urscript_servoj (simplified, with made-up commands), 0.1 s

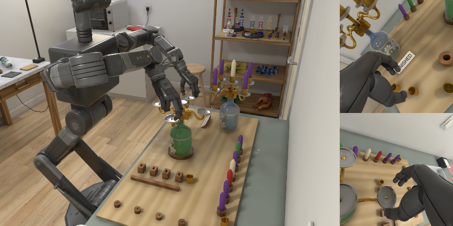R joints 116 31 -104 117 75 -94 118, 448 -119 1032, 0 5 -100, 83 -56 -3, 61, tips 15 7 125, 24 83 126, 6 83 126, -10 42 58, -22 41 52. L joints 53 87 -63 130 60 -49 34, 382 312 904, 0 0 -100, -95 31 0, 45, tips 15 -17 124, 24 -77 125, 6 -77 125, -10 -40 66, -21 -39 60. Torso joints 286. Base. Camera 805 -1046 1571, -32 82 -48, 93 36 -2
right: servoj([2.0292, 0.5486, -1.8208, 2.0452, 1.3048, -1.6435, 2.0599])
right: rq_move(93)
right: set_thumb([0.015, 0.007, 0.125])
right: set_index([0.024, 0.083, 0.126])
right: set_middle([0.006, 0.083, 0.126])
right: set_ring([-0.010, 0.042, 0.058])
right: set_little([-0.022, 0.041, 0.052])
left: servoj([0.9166, 1.5107, -1.0995, 2.2687, 1.0450, -0.8582, 0.5987])
left: rq_move(134)
left: set_thumb([0.015, -0.017, 0.124])
left: set_index([0.024, -0.077, 0.125])
left: set_middle([0.006, -0.077, 0.125])
left: set_ring([-0.010, -0.040, 0.066])
left: set_little([-0.021, -0.039, 0.060])
set_torso([0.286])
set_base([0.000, 0.000, 0.0000])

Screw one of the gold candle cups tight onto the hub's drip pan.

right: servoj([2.0816, 0.8067, -1.7793, 2.1688, 1.2875, -1.4628, 1.5852])
right: rq_move(83)
right: set_index([0.024, 0.086, 0.126])
right: set_middle([0.006, 0.086, 0.126])
right: set_ring([-0.010, 0.041, 0.063])
right: set_little([-0.021, 0.040, 0.056])
left: servoj([0.8060, 1.4799, -1.1667, 2.2385, 0.7670, -0.8051, 0.8461])
left: rq_move(135)
left: set_middle([0.006, -0.078, 0.125])
left: set_ring([-0.010, -0.041, 0.066])
set_base([0.000, 0.000, -0.0001])
